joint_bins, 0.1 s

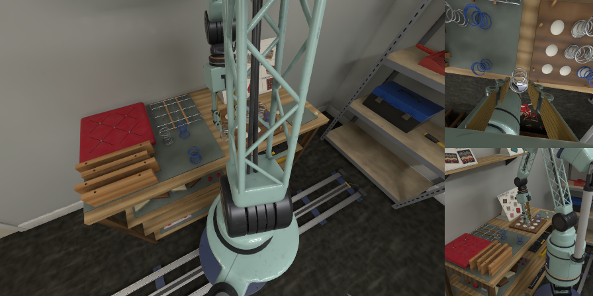R joints 49 16 140 -3 38 -14, 272 -289 168, -18 16 -97, -54 -84 -4, 54. Torso joints 108. Base. Head -58 54. Camera 19 148 687, 31 -50 -81, -85 -53 0

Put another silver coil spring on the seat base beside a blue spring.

138 131 124 125 129 121 61 128 128 128 128 128 128
